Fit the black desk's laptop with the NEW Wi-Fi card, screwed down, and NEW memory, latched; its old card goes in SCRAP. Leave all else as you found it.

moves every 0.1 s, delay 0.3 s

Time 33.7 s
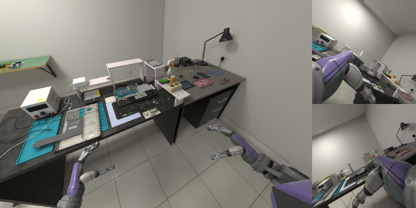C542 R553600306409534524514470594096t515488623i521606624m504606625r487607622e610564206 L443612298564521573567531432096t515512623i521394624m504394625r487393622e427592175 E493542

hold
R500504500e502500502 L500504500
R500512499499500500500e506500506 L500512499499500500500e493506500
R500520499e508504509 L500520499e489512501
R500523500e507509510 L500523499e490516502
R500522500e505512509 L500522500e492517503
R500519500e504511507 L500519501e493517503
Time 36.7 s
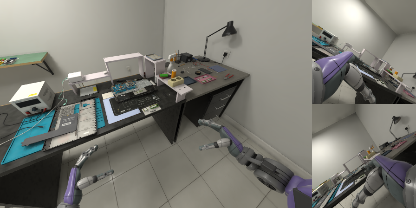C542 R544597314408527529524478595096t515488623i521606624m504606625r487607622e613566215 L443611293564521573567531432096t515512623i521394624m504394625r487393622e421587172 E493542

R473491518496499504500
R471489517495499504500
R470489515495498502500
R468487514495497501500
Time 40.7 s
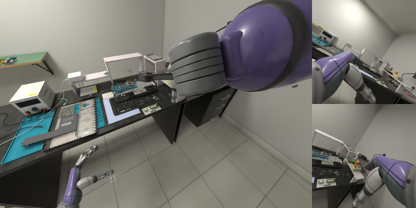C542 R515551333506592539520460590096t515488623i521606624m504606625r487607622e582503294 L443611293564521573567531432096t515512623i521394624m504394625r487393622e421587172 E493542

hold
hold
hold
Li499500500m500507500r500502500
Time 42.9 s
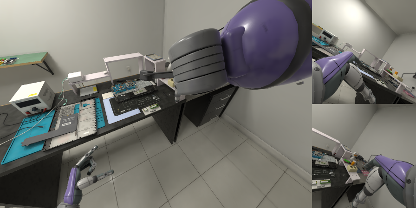C542 R517549333510591541522458588096t515488623i523606624m506606625r489541578e581501293 L443611293564521573567531432071t515512623i515395624m506457574r490460566e421587172 E493542

hold
Rt500505501i500492501m500495500 L504497506499501505500t500495502i500510502
Rt500510501i500486501m500489500 L508495513498503511500t500490501i500516500
Rt500511501i501486501m500488500 L514491521496506518500t500489501i500516497
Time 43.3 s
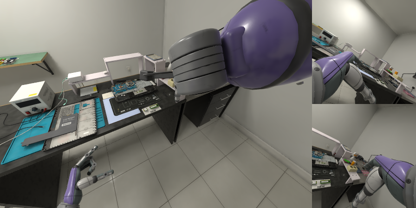C542 R517549333510591541522458588096t515488623i523606624m506606625r490541566e581501293 L443611293564521573567531432071t515512623i515395624m506457574r490460566e421587172 E493542

Rt500513500i501489500m500488500 L519489528495508524500t500489500i500512490
Rt500512500i500489500m500488500 L522488532495509528500t500490495i501511483
Rt500512500i500489500m500488500 L522488533494509528500t500489488i501510487
Rt500513500i500489500m500488500 L522487533494509528500t500488483i501510493
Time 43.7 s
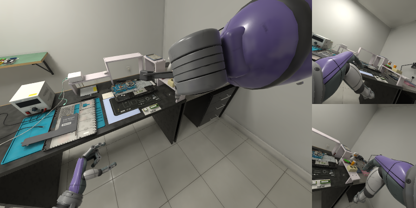C542 R517549333510591541522458588079t515499624i524591626m506595625r490541566e581501293 L448609300563537568555541427052t515502624i515413623m506457574r490460566e420590176 E493542

Rt500512500i500488500m500488500 L522488532494509528500t500490487i500503499
Rt500510500i500489500m500488500 L523488532494508528500t501489493i501505500
Rt500509500i500494500m500490500 L523488531494508528500t500493499i501507498m500500499r500500499
Rt500504500i500496500m500495500 L523489531494509528500t500499499i500502500m500499500r501500500
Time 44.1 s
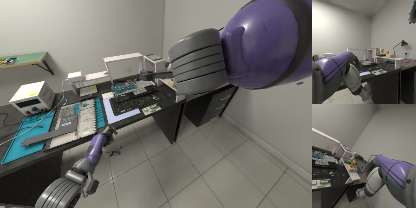C542 R517549333510591541522458588049t515514624i524577626m506580625r490541566e581501293 L457605314549566556524552418029t516486611i516426608m506457574r490460566e413597195 E493542

Rt500503500m500497500 L522490531494509526500t501498499m500500501
Rt500500499 L517491525495507521500i500499500m500500501
Rt501509498i499495498m500494498r500500499 L511494516497504514500t501490497i502511495m500500498r500500498
Rt500502500i500500499m500499500r501500500 L506496507499502507500t500499500i500500501m500500499r499500500
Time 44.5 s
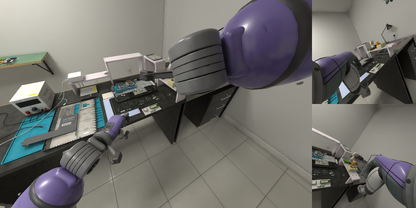C542 R517549333510591541522458588030t515523624i524568626m506569625r490541566e581501293 L467601327523586545492548413021t516479607i517431607m506456574r490460566e409599225 E493542

Rt500506499i500497499m500497499r500500499 Li500497502
Rt499498501i500503501m500503501r500500501 Li499494502m500500501
Ri500502501
hold
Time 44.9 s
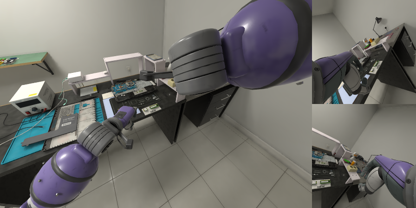C542 R517549333510591541522458588022t516528624i523565624m506565625r490541566e581501293 L470599333509591541478542412014t517474605i518434607m506456573r490460565e412597243 E493542

B504499502
B511497504
L500501502 B519496508
B526494511
B533492514
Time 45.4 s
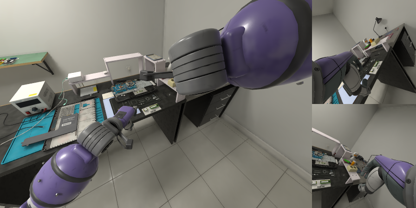C542 R517549333510591541522458588025t515527624i523567625m506567625r490541566e581501293 L470598333509591541479542412018t517476606i517430607m506456574r490460566e412598243 E493542

B540490516
B547489519
B552489522
B557488524
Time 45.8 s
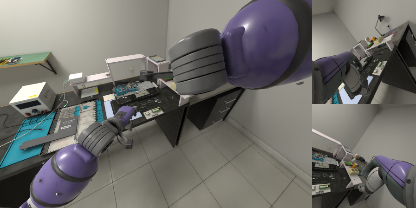C542 R517549333510591541522458588026t515527624i523567625m506567625r490541566e581501293 L470599333510591541479542412018t517476606i517430607m506456574r490460566e412598243 E493542

B561486525
B565485527
B568485528
B568486528
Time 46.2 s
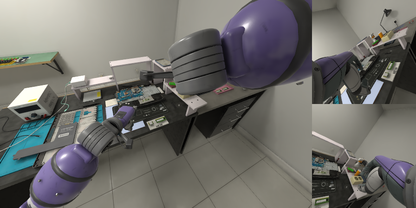C542 R517549333510591541522458588026t515527624i523567625m506567625r490541566e581501293 L470599333510591541479542412018t517476606i517430607m506456574r490460566e412598243 E493542

B570485529
B569485529
B569485529
B565486527
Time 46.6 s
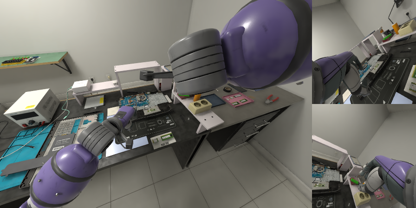C542 R517549333510591541522458588026t515527624i523567625m506567625r490541566e581501293 L470599333510591541479542412018t517476606i517430607m506456574r490460566e412597243 E493542

B563486526
B560486525
B555488523
B550489521
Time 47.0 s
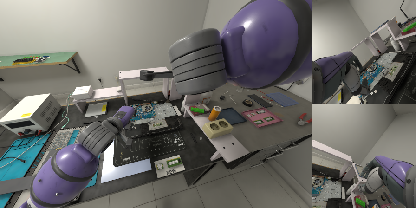C542 R517549333510591541522458588026t515527624i523567625m506567625r490541566e580501297 L470599333510591541479542412018t517476606i517430607m506456574r490460566e412597245 E493542

B545490519
B538491516
B532492513
B524494510
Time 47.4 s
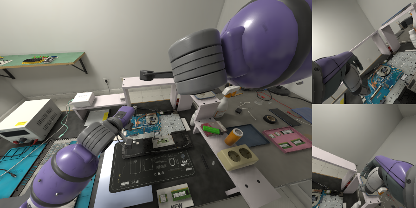C542 R517549333510591541522458588026t515527624i523567625m506567625r490541566e581501296 L470599333509591541479542412018t517476606i517430607m506456574r490460566e412597245 E493542

B517496507
B509498504
hold
hold
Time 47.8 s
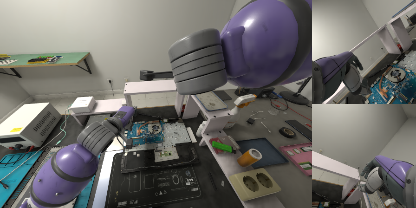C542 R517549333510591541522458588026t515527624i523567625m506567625r490541566e581501292 L470599333510591541479542412018t517476606i517430607m506456574r490460566e412597243 E493542

E500501
E505516
E514543
E523569
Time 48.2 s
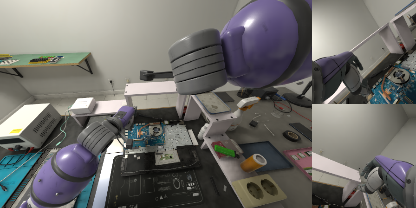C542 R517549333510591541522458588026t515527624i523567625m506567625r490541566e581501293 L470599333510591541479542412018t517476606i517430607m506456574r490460566e412597243 E493542

E526579
E521564
hold
hold
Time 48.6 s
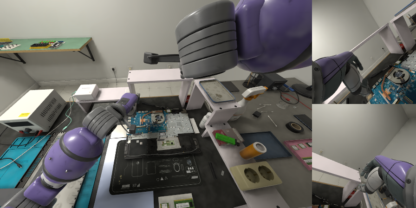C550 R521546333512591540526458587026t515527624i523567625m506567625r490541566e584499290 L475596336511591541475542413018t517476606i517430607m506456574r490460566e413595248 E496550

hold
hold
hold
hold
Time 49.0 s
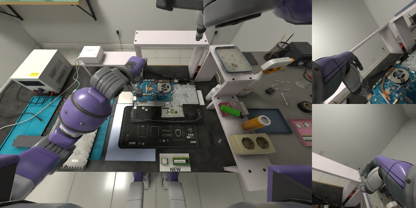C562 R528543334515591539532458585026t515527624i523567625m506567625r490541566e588495287 L482593340514591540469542415018t517476606i517430607m506456574r490460566e414592257 E500563

hold
L505505507498501500500
L511512516495501500500
L518520526492502499500
L523525533490502499500
L525527536490502499500
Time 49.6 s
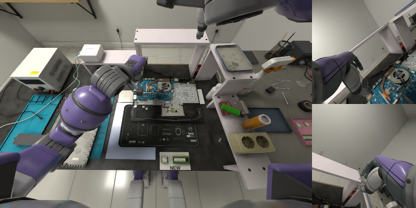C563 R529543334515591539532458585026t515527624i523567625m506567625r490541566e588495287 L483594341514591539468541415018t517476606i517430607m506456574r490460566e415592259 E500563

L525527537490503499500
L525528537489503499500
L525527536489502499500
L520521529492502499500
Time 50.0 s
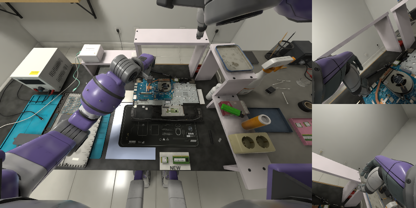C563 R529543334515591539532458585026t515527624i523567625m506567625r490541566e588495287 L492604353516595525466530411018t517476606i517430607m506456574r490460566e426590270 E500563

L514514520495502500500
L506507510
L502502503
hold
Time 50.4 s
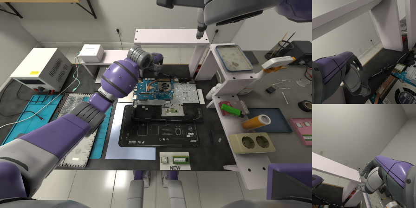C563 R529543334515591539532458585026t515527624i523567625m506567625r490541566e588495287 L503615367518598510463516409018t517476606i517430607m506456574r490460566e439584283 E500563

hold
hold
hold
hold
L500500501
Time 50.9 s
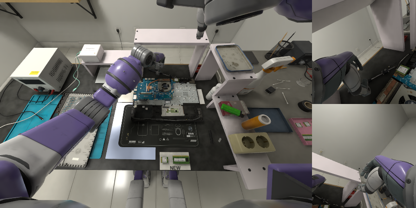C563 R529543334515591539532458585026t515527624i523567625m506567625r490541566e588495287 L505617370518598508462514409018t517476606i517430607m506456574r490460566e442582285 E500563

hold
L500500501
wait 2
L500504500
L500510500
L501517500
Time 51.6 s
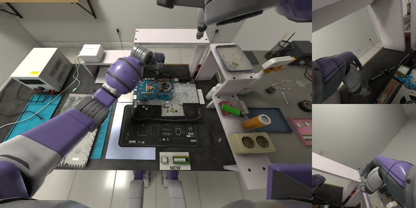C563 R529543334515591539532458585026t515527624i523567625m506567625r490541566e588495287 L504617370518598508462514409018t517476606i517430607m506456574r490460566e442582285 E500563

L502520500
L501519500
L500516500
L500510500
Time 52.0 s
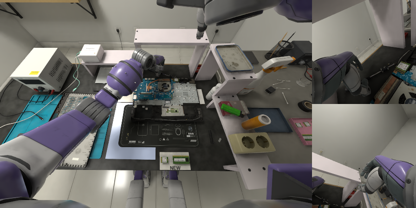C563 R529543334515591539532458585026t515527624i523567625m506567625r490541566e588495287 L505622370518598508462514409018t517476606i517430607m506456574r490460566e443583284 E500563

L500505500
L500504500
L500504500499500500500
Lt500501501
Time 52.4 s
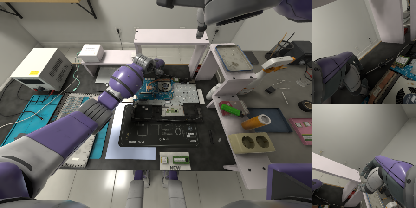C563 R529543334515591539532458585026t515527624i523567625m506567625r490541566e588495287 L505628371518598508462514409018t517476606i517430607m506456574r490460566e444584283 E500563

Lt500501502
Lt500498501i500503500
Lt501496501i501505500
hold
